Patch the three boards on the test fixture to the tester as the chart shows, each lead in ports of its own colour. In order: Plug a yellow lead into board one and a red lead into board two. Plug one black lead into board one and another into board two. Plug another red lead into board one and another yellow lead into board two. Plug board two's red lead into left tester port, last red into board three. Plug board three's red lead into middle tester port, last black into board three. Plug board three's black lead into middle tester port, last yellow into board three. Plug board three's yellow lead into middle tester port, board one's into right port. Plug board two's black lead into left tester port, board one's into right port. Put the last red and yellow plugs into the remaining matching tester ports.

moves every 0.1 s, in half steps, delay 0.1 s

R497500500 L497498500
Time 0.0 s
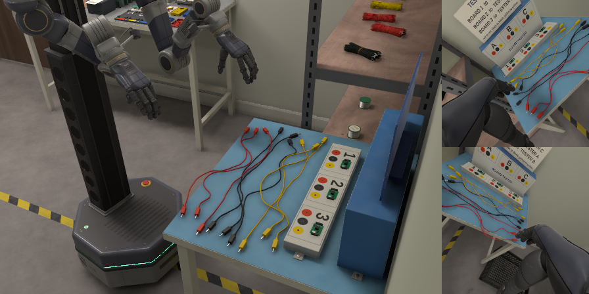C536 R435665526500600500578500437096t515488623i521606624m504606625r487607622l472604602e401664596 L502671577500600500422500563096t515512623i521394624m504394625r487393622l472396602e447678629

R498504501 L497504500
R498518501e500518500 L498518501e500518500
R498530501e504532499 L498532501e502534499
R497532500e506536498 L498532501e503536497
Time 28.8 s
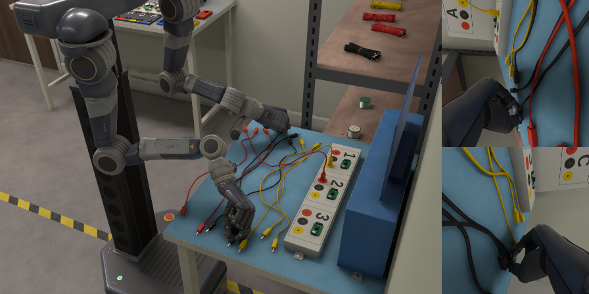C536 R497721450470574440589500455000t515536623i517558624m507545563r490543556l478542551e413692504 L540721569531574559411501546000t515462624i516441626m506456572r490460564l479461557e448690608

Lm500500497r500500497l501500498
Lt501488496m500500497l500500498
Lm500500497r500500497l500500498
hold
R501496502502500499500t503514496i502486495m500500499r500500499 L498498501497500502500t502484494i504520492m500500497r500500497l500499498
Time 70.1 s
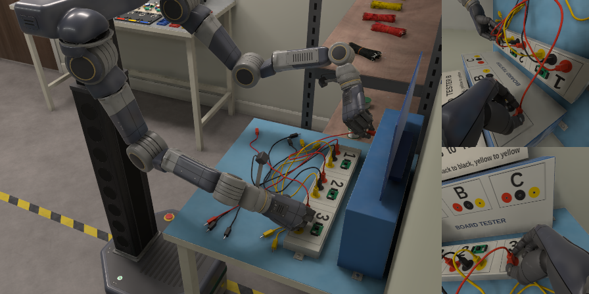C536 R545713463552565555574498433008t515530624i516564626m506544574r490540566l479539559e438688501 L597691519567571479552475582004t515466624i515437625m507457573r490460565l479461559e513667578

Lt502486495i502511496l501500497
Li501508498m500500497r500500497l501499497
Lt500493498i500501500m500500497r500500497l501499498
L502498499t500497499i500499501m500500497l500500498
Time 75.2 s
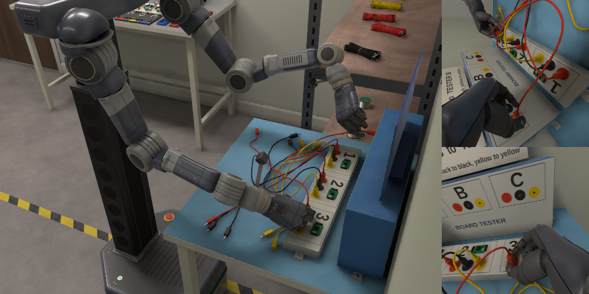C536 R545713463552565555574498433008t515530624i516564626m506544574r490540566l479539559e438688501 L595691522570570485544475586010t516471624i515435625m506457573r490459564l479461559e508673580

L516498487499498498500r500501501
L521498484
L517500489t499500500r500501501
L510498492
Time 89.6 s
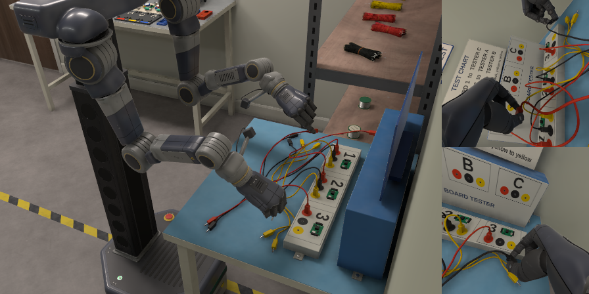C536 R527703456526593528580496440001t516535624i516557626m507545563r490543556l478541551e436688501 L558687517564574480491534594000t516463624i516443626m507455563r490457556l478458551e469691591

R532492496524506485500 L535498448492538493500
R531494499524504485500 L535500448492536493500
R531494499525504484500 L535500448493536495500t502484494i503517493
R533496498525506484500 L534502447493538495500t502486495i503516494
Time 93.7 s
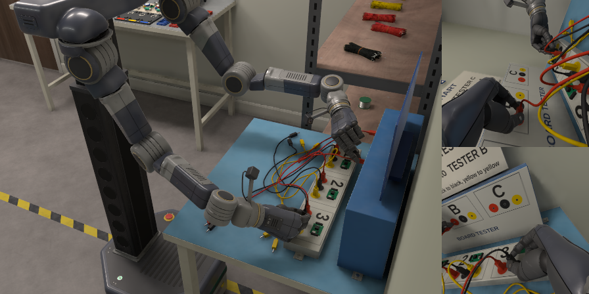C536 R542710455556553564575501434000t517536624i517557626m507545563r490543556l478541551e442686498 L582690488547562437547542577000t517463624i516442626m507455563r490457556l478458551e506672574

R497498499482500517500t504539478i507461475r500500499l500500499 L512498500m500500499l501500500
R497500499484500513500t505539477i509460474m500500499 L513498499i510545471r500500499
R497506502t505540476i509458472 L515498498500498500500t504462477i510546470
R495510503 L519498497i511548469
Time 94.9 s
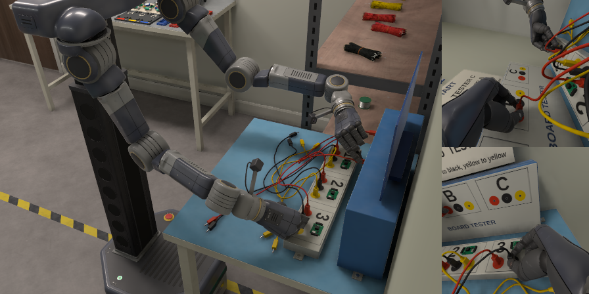C536 R541712456551565556574499433000t516539623i517559626m507545563r490543556l478541551e441686498 L584691488546563437548542577000t519458622i516439627m507455563r490457556l478459551e509669573

hold
hold
L512502500
L503504505
Rt505537478i509456471 L506504506
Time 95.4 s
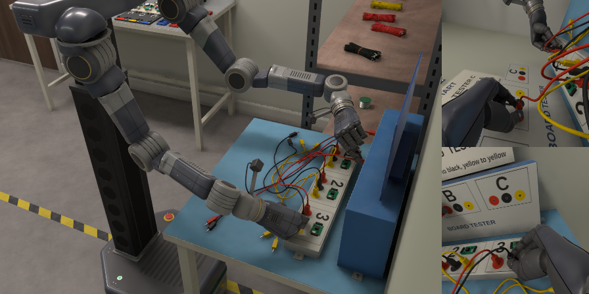C536 R541712455551565556575499433000t516539623i517558626m507545563r490543556l478541551e441686498 L584691488547562437548542577000t517458622i516438627m507455563r490457556l478459551e508670573

Rt505539477 L509504504
L514502504
L517500502
L519500501
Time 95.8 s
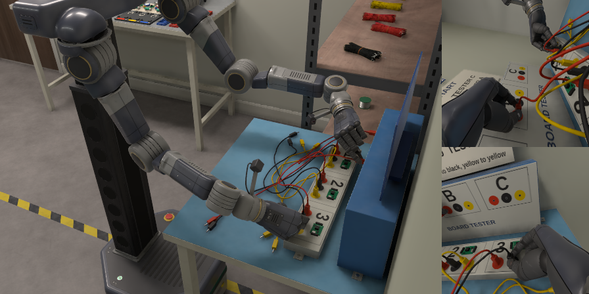C536 R541712455551565556575499433000t517539623i517558626m507545563r490543556l478541551e441686498 L584691488546562437548542577000t516456622i515437627m507455563r490457556l478459551e508670573

L521500500t506467479i511551468
L524500498
L526500497
hold
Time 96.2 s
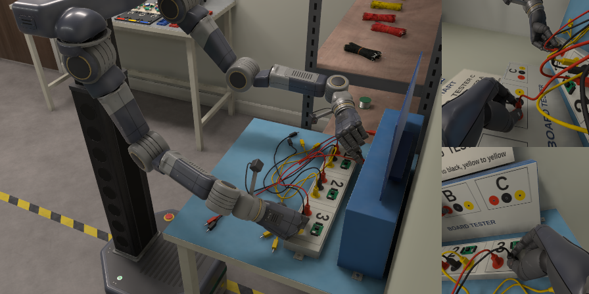C536 R541712456551565556575499433000t517540623i517559626m507545563r490543556l478541551e441686498 L585691488546562437548542576000t517455621i516436627m507455563r490457556l478459551e509668573

hold
hold
L510502501
L502502503
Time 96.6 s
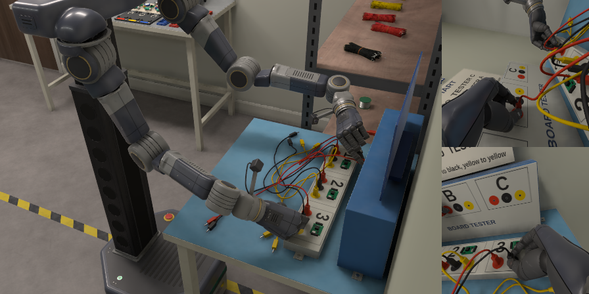C536 R541712456551565556575499433000t517540623i517559626m507545563r490543556l478541551e441686498 L585691488546562437548542577000t517455621i516436627m507455563r490457556l478459551e510668573

hold
L506502503
L509502504
L514502504
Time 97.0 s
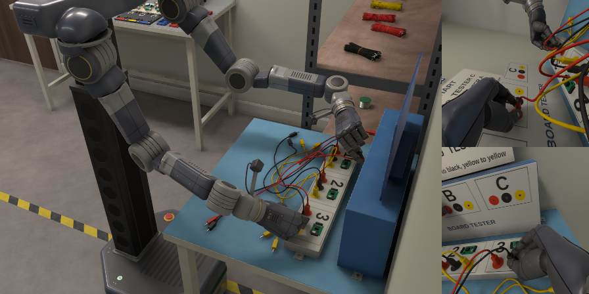C536 R541712456551565556575499433000t517539623i517559626m507545563r490543556l478541551e441686498 L585691488547562437548542577000t515455621i516436627m507455563r490457556l478459551e509669573

L515500503
L515498503
L519500501
L521502500
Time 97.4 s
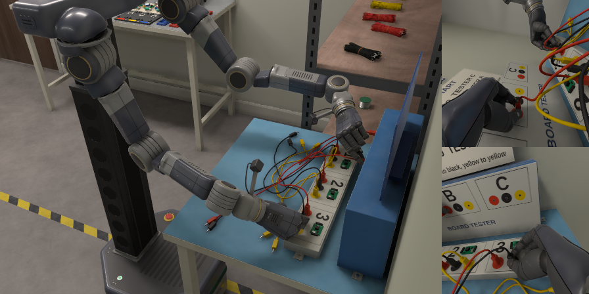C536 R541712456551565556575499433000t517539623i517559626m507545563r490543556l478541551e441686498 L585691488546562437548542577000t515454621i516436627m507455563r490457556l478459551e509669573

L521502500
L521500500
L521500500
hold
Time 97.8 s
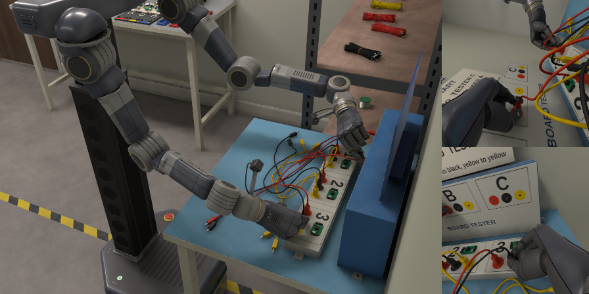C536 R541712456551565556575499433000t517540623i517559626m507545563r490543556l478541551e441686498 L586692488546562436549542576000t516454621i516435627m507455563r490457556l478459551e510667573

hold
R500510500t502521491i504475489 L510502501t503483491i504530489
R501502497t500501500i500499500 L501502502t500501500i500501500
R501502497t500499500i500502500 L501502502t500501500i500498500
R499502498499500503500t501499499i501504500 Lt501502500i500497500
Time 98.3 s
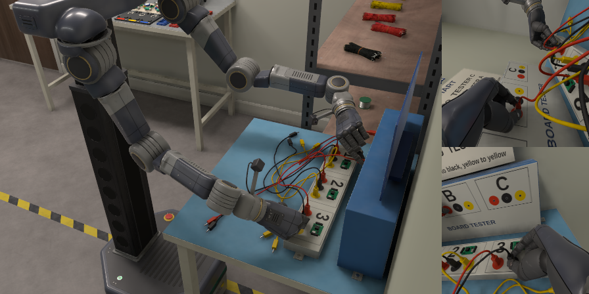C536 R541712455550566556575500434000t516536624i516559626m507545563r490543556l478541551e442686498 L585692488547562437548542577000t515456621i516435627m507455563r490457556l478459551e509669573

Rt500499499i500505500 L500500500t501503500i500497499
Rt499497499m500500502r500499502l500499501 Lt500508501m500501503r500501502l500501502
Rt498496500i499502500m500497504r500497503l501498505 Lt499510502i499501498m500501507r500500504l500501504
Rt498496501m500498507r500498506l501499504 Lt499509502i499503499m500502507r500501504l500501503
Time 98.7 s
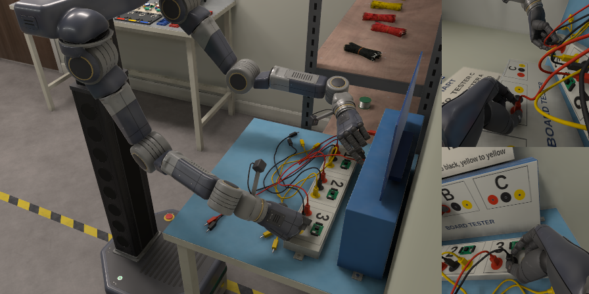C536 R542713455549567556575501434006t517533623i516564626m507545564r490542557l478541551e442686498 L586692488547562438547542578003t516461622i516431627m507456564r490458557l478459552e508670573

Rm500499507r500499504 Lt500506502i500504499m499500506r500503504l501501505
Rt499499501m500501505l501499504 Li500505499m499500502r500502504
Rm500501504r500500502l500499504 Lt500502501i500505500m500500502r500501505l500501504
R499500503r500500502l500499504 L496498505i500506499m500500502l500500502
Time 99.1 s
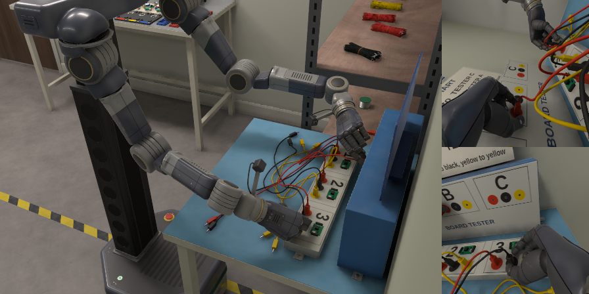C536 R541713455549567556575501434009t515530625i516564626m507543571r490540562l479539557e442686498 L586692488548562438547542578009t515469624i515433626m506457571r490460563l479461558e508670573

Rm500500502r500500502 L496498505i500506499
Rr500500502 Lm500500502
Rr500500502 Li501506499m500499502
Rr500500502 Li501507499
R495494498 L492492511
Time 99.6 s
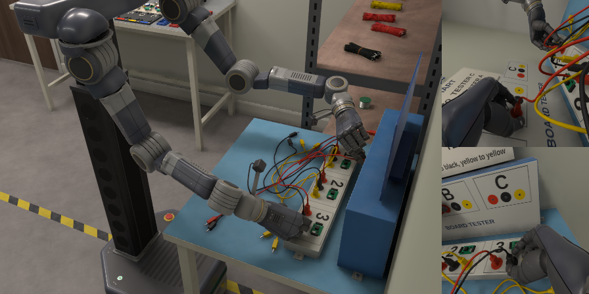C536 R541713455549567556575501434009t515530625i516564626m507543574r490540565l478539560e441686498 L586692488548562438547542578009t515470624i515434626m506457574r490460566l479461559e508670573

R489486492 L483480523i501507498
R482478487498500501500 L472474541501496502500
R473472485495498503500 L462478563506486506500i501508498
R472470490490498508500 L455488575509478509500i500499500
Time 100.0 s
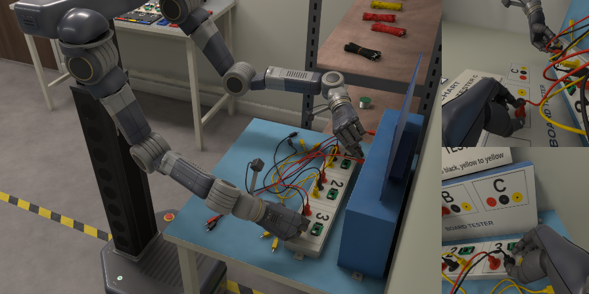C536 R540710453549567556575501434009t515530625i516564626m507543574r490540566l478539560e441686498 L583689492548563439546542579007t515470624i516440625m506456574r490460566l479461559e504674576

R472476499485496510500 L455498580513474511500i499496501
R474480507483494511500 L455504580516472512500i499495501
R476484511483494514500 L458508581516470512500
R477488513481494515500 L458512581516468512500
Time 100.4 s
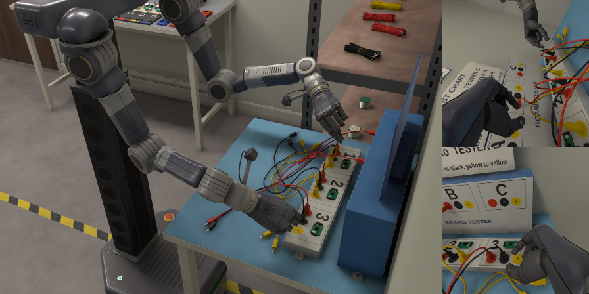C536 R533705452541577549577500436009t515530625i516564626m507543574r490540566l478539560e439687498 L572688512554573457524536590008t515470624i515438625m506456574r490460566l479461559e486686587

R479494512480494513500 L460516580516468512500
R483500510480492513500 L460522577514470513500
R484504509481492515500 L461528574514470513500
R489512509481494515500 L463536573516470512500
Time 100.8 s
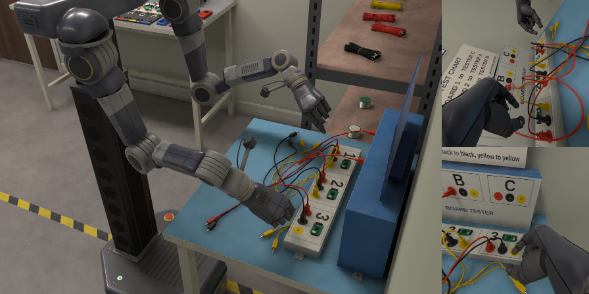C536 R528705454530587539580499440009t515530625i516564626m507543574r490540566l478539560e438688499 L563693530554581478498527596008t515470624i515437625m506456574r490460566l479461559e473691593

R490518508480494513500 L462542571516470512500
R490522508480494513500 L463544569516468512500
R492524507482494512500 L464548568516468512500
R494524506483494511500 L466548567516470512500
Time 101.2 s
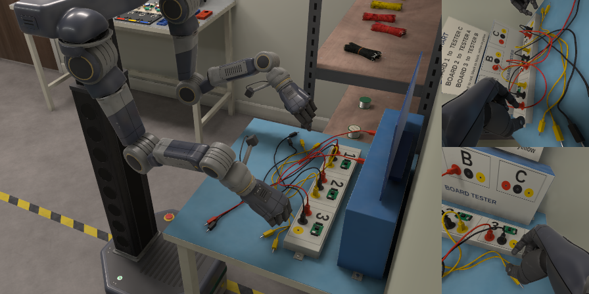C536 R526709455519595526583499444009t515530625i516564626m507543574r490540566l478539560e436688500 L555703547549587501473514595008t515470624i515437625m506456574r490460566l479461559e459692598

R497522506483494511500 L468548566516472512500
R496516505487496510500 L473540554512476509500
R497512504492498507500 L480528538508482507500
R497506502495500503500 L488516523506490503500
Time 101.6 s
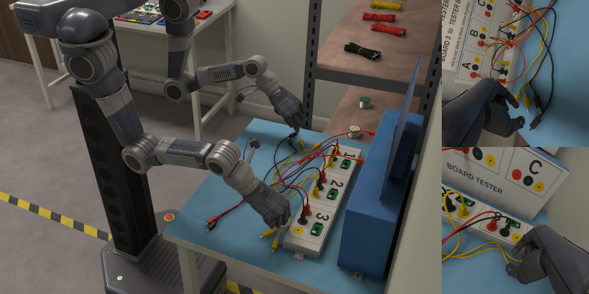C536 R525714456510598516585500447009t515530625i516564626m507543574r490540566l478539560e435688500 L549712560540590518454502589008t515470624i515437625m506456574r490460566l479461559e451691601

R498502501498500501500 L494506510
hold
hold
hold
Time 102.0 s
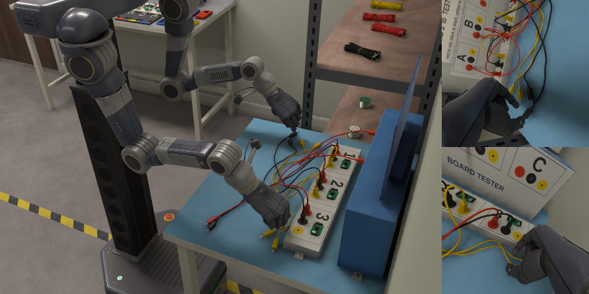C536 R525715456509598515585500447009t515530625i516564626m507543574r490540566l478539560e435688500 L548714563539590521452500588008t515470624i515437625m506456574r490460566l479461559e450691601

hold
L500500500
hold
L499500498
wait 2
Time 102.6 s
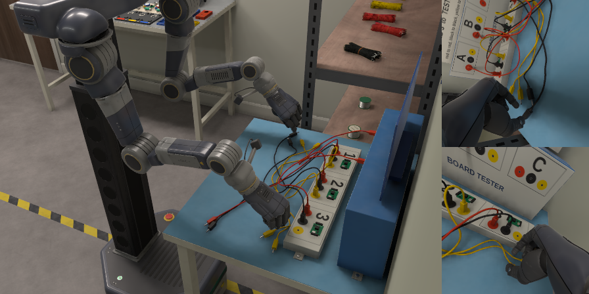C536 R525715456509598515585500447009t515530625i516564626m507543574r490540566l478539560e435688500 L548714562539590521452500588008t515470624i515437625m506456574r490460566l479461559e450691601

hold
R498500501493500504500 L498500501501498497500
R497502504486500508500 L498502501503498496500
R498502505477498513500 L498504501505498493500
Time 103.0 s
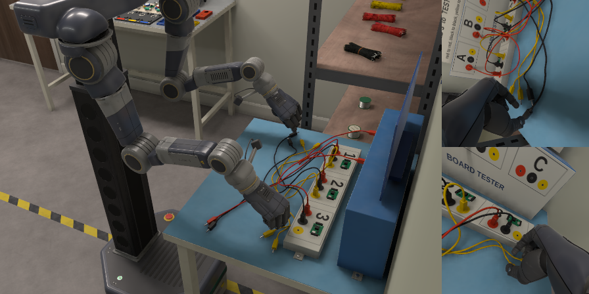C536 R525715456507599512585500447009t515530625i516564626m507543574r490540566l478539560e435688500 L548714562539589522451500587008t515470624i515437625m506456574r490460566l479461559e450691602

R498504505473498517500 L498506501508496489500
R497506504469500519500 L500508500508496486500
R497508504469500517500 L500508500507496484500
R497512504474498515500 L500510500509496483500
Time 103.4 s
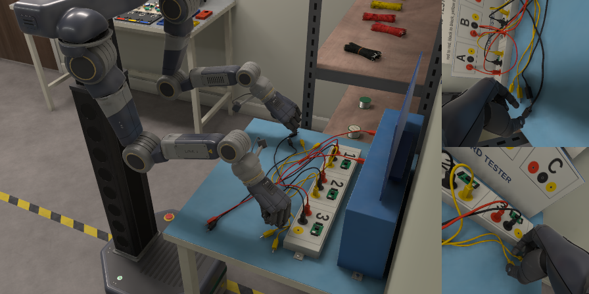C536 R524716456494599491585500448009t515530625i516564626m507543574r490540566l478539560e435688501 L549716562546584528449499586008t515470624i515437625m506456574r490460566l479461559e447690603

R497514504479498512500 L498510501509496483500
R497518506486500508500 L498510501508496486500
R495520512 L498512501506498490500
R494514517 L499512498502498492500
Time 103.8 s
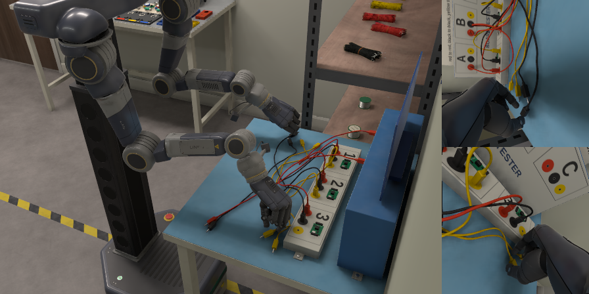C536 R523720457487597478586500448009t515530625i516564626m507543574r490540566l478539560e434689502 L549718563554576535446500584008t515470624i515437625m506456574r490460566l479461559e443689606

R491504521 L499514498502498495500
R490500526 L498514501
R489500525i500498500 L498512501
R493500516i500498499 L498508501
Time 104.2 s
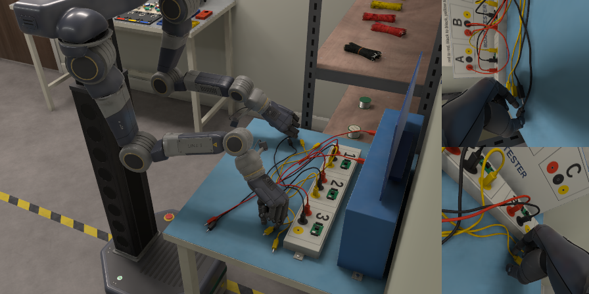C536 R522721462487597477586499448009t515530625i515565626m507543574r490540566l478539560e432689503 L549721563556575536446500584008t515470624i515437625m506456574r490460566l479461559e442689606

hold
Ri500498499
Rt501500500
Ri499499500m499500501
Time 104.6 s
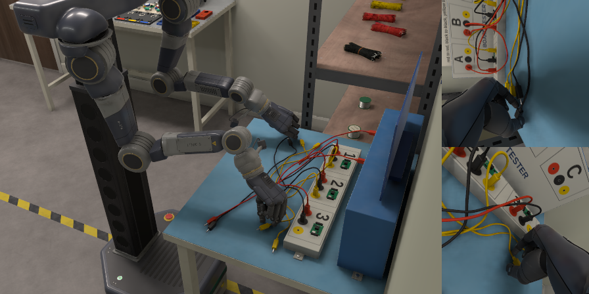C536 R521721462487597478586500448008t514530625i515563625m507543574r490540566l478539560e431690503 L549721563556575536446500584008t514470624i515437625m506456574r490460566l479461559e442689606

Ri499500500 Lt501501500
R500502500
Li500499500
hold
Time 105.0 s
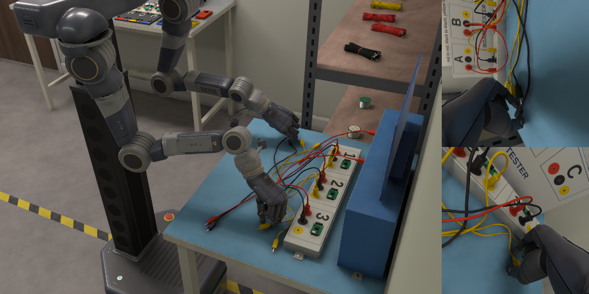C536 R522721462487597478586500448008t514530625i515563625m506543574r490540566l478539560e432689503 L549721563556575536446501584008t514470624i515437625m506456574r490460566l479461559e442689606

Rt502501499
Lt502501500
Ri500500501
R500502500498500501500
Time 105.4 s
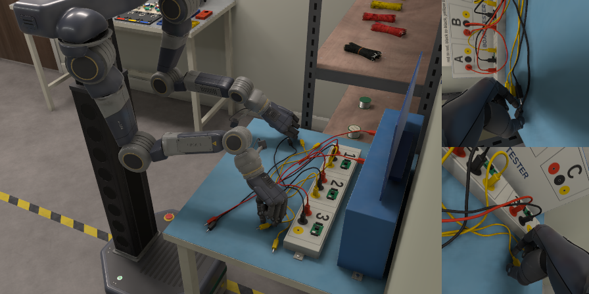C536 R522721462487597478586500448008t515530624i515563625m506543574r490540566l478539560e432689503 L549721563556575536446500584008t515470624i515437625m506456574r490460566l479461559e442689606

R499502498496504505500t501505499i501495499m500500499r500500499
R496504497493506508500t500500501i500502500m501500500r499500500
R495504496486510512500t499499501 Lt502501501
R496504493481514515500r500500501
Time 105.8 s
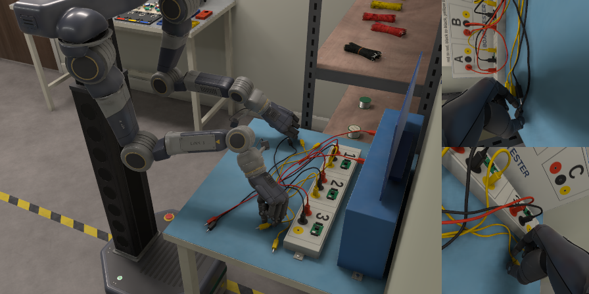C536 R522721462483595474584501446005t516532624i516561625m506543574r490540566l478539560e433689503 L549721563556575536446500584009t515470624i515437625m506456574r490460566l479461559e442689606

R495506491480516518500i499503500
R496506493480518518500t499498500i499503500m499500500
R495506491478518519500i499503501
R495506491478518519500i499503501
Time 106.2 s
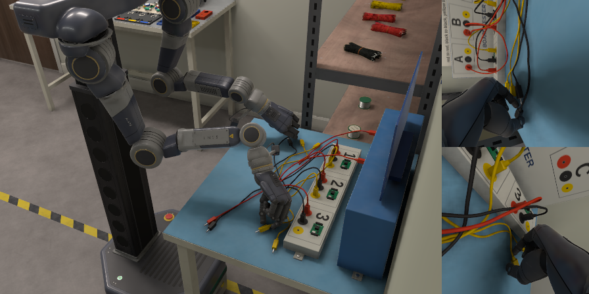C536 R521721460465586462576502435008t515530624i515563625m506543574r490540566l478539560e441686504 L549721563556575536446500584008t515470625i515436625m506456574r490460566l479461559e442689606

R495506491480516518500
R495506491481514515500t500501500
R495506491486510512500i499503501
R496504493490508508500
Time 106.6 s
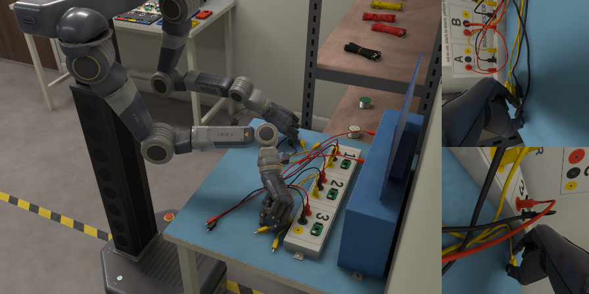C536 R521721459454577456569500428009t515529624i515563625m506543574r490540566l478539560e447684504 L549721563556575536446500584008t515470625i515436625m506456574r490460566l479461559e442689606

hold
Lt503502500
hold
Rt501501500
R496502497501502502500
R495502496501508502500
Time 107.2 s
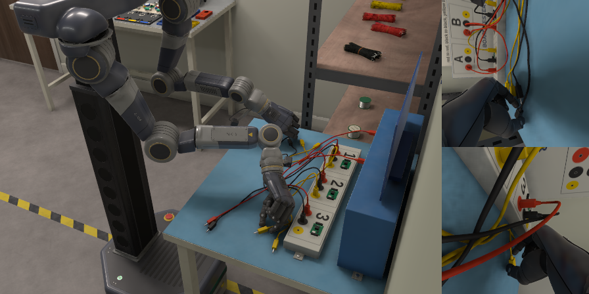C536 R520721458451574455568500426009t514530624i515564626m506543574r490540566l478539560e449683504 L549721563556575536446500584009t515470624i515436625m506456574r490460566l479461559e442689606

R494502494500516500500e518490508
R492502490500524500500e529482507
R492504490500528500500i500501500
R491504489500530500500t501500500
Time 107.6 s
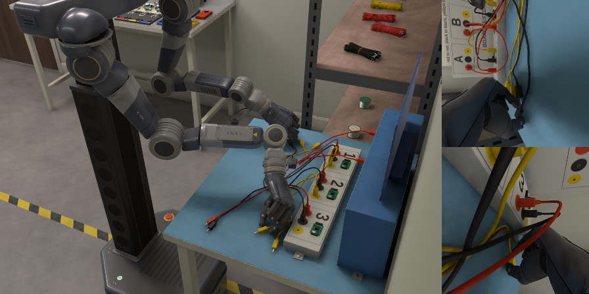C536 R520721458446574460559500420008t515531624i515565626m506543574r490540566l478539560e453680505 L549721563556575536446500584009t515470624i515436625m506456574r490460566l479461559e442689606

R490502490500530500500i500500499
R491502491500524500500
R493502495500516500500
R494502497i500500501
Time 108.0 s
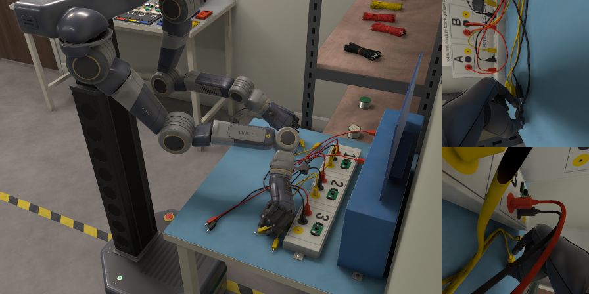C536 R519721456439574472541500409008t515530624i515564625m506543575r490540566l478539560e462674504 L549721563556575536446500584009t515470624i515436625m506456574r490460566l479461559e442689606

Ri500499500
Ri500499500 Lt503501501
Rt502499500
Rt501504500i500496500 Lt501496500i500504500
Rt500504500 Lt500495500
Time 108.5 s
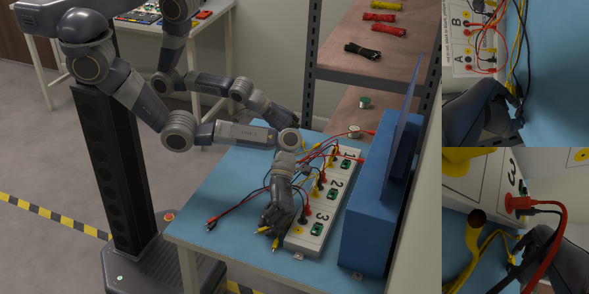C536 R519721456438574474539500408008t515530624i515564625m506543574r490540566l478539560e462674504 L549721563556575536446500584009t515470625i515436625m506456574r490460566l479461559e442689606

Ri500495500 Lt500494500i500505500
Rt501505500i501494500 Lt501494500i501506500
Rt500504500i501494500 Lt501494500i501506500
Rt500504500i501493500 Lt500499500i501507500
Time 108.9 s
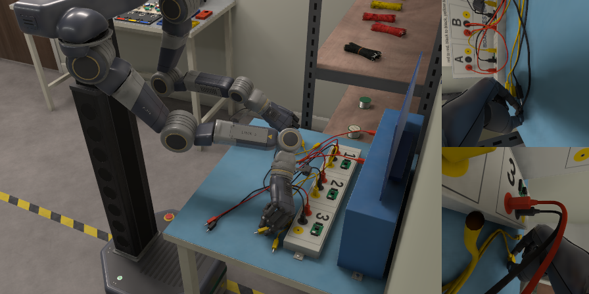C536 R519721456438574473539500408001t515535625i515560626m506543574r490540566l478539560e462674504 L549721562556575536446501584002t515465625i515441626m506456574r490460566l479461559e442689607

Rt500502499i501495498 Lt501495498i501506498
R496504500t501506498i502491497m500500499r500500498l501501499 Lt501490496i502510496m500500498r500500498l500500499
Rt501511496i502486495m500500497r500500497l501500497 Lt502485495i503514494m500500497r500500497l501500497
Rt502512496i503484494l501500497 Li503515494m500500497
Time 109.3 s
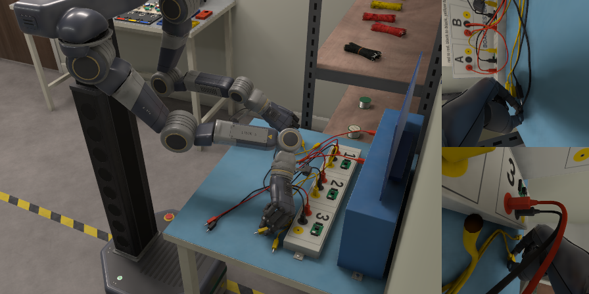C536 R519721456438574473539499408000t515536624i516559626m506543574r490540565l479539559e462674504 L549721562556575535446501584000t515463624i516441626m506456573r490460565l479461559e442689607

Rt501512496m500500497r500500497l501500497 Lm500500497r500500497l501499497
Rm500500497r500500497l501500497 Lt501488496m500500497r500500497
Rm500500497r500500497 Lm500500497l500500498
Rm500500497r500500497l500500498 Lm500500497r500500497l500500498
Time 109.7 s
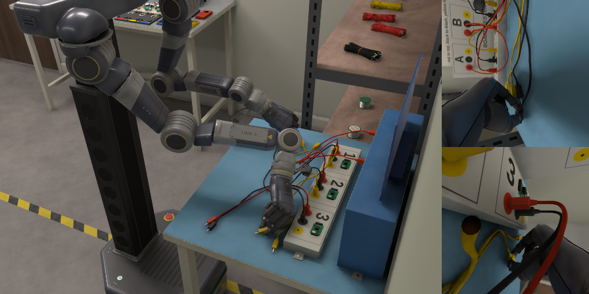C536 R519721456438574473539499408000t515537624i516559626m506544570r490540561l479539555e462674504 L549721562556575535446501584000t515463624i516441626m506456569r490460561l479460555e442689606

hold
R497502502503500498500t502514495i503482493m500500497r500501497l500501498 L498500501501502502500t502485495i503518493m500500497r500499497l500499498
R497496502508498493500t502517494i503479492m500500497 L500486496503506501500t502483494i503520492m500500497l500499498
R497488502511496487500 L502470487502510499500i503521492m500500497
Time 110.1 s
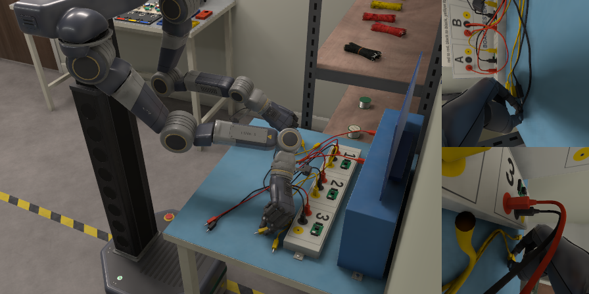C536 R519721456439575474539500408000t515537624i516558626m506544567r490540558l479540553e462674504 L549721562556575535447500585000t515463624i517442626m507456566r490459558l479460553e442689606

R496474497513494479500t502515495i503483494m500500497r499501498l500501499 L504450479500514500500t502485494i502517493m500500497r499499499l500499499
R495466496517492472500t501510497i502489496 L506440474500518500500t502490497i502512496m500499498l500499499
R495464496520492470500t501508498i502490497m500501498r500501499l500501499 L509436467502522499500t501492498i501510497r499499499
R495464496520490470500t502510497i502488496r500502499l500501499 L511436462502522499500i501509497r500498499
